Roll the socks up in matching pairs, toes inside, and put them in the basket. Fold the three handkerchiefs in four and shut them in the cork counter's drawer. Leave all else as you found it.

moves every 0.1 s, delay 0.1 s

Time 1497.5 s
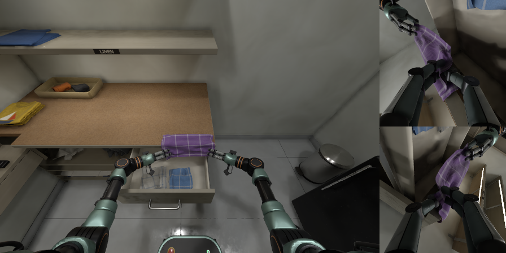C548 R528674360418525552453420464000t500495646i512504647m488506648e570632255 L468675360583525551453580537000t500504646i512497648m488498646e426631257 E500548

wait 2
R500496497497502502500 L500496497497498498500
R500493495494503503500 L500493494494497497500
R500491494493504503500 L499491493493496497500
R500491494493504503500 L499490493493496497500
R499491494493504503500 L500491493493496497500
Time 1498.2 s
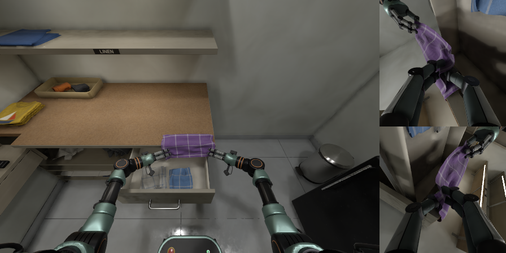C548 R528672358419526553454416471000t500495646i512504647m488506648e570633252 L468673359581526552455584530000t500504646i512497648m488498646e426632253 E500548

R499491495493504503500 L500490495493496497500
R500488496489505503500 L500488496489495497500
R501485498486506504500 L500484498486494496500
R501483499484507505500 L500482498484493495500t500475484
R500483499483508505500 L500482499483492495500
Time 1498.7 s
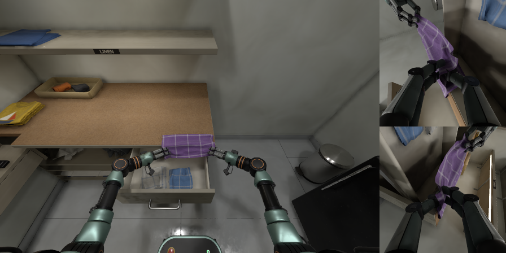C548 R528667357422531555458410491000t500495646i512504647m488506648e570633246 L468668357578531554458590510000t500504646i512497648m488498646e425633247 E500548

R500483498483508505500 L500483499483493495500
R500484498484507505500 L500483498484493495500
R501483499484507505500 L500482498483493495500
R501483499484507505500 L501483499483492495500
R500485499486509506500 L501484500486491494500
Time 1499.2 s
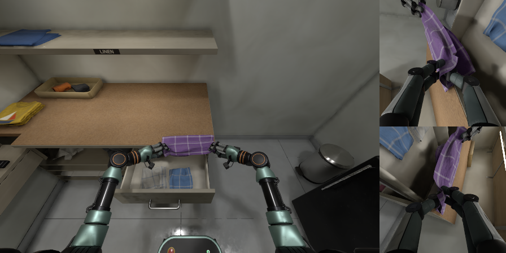C548 R528659356427541554467409524000t500495646i512503647m488506648e571633245 L468659356574541553467591477000t500503645i512497648m488499646e424633246 E500548

R500487500487511508500 L501486500488489492500
R500487500488511510500 L500487500488489490500
R500486501489511510500 L500487500489488490500
R500487501489512509500i500480489 L500487501489488491500
R499487500489512509500 L501487500489488491500
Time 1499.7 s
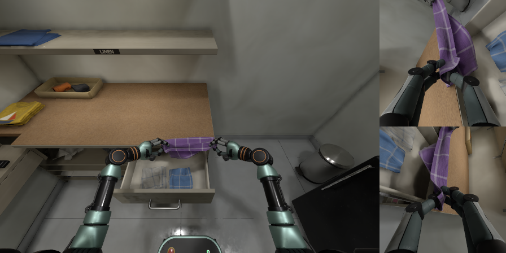C548 R528652357431544557487414549000t500495646i512503647m488506648e570634244 L468652357570543557486586451000t500503645i512497648m488499646e425633245 E500548

R500487500489512509500 L500487500489488491500m500517490
R500488500489512509500 L500488500489488491500
R500488500489511509500 L500487501489489490500
R500487500489512510500 L501487501488489490500
R500486501489512510500 L500487501489488491500
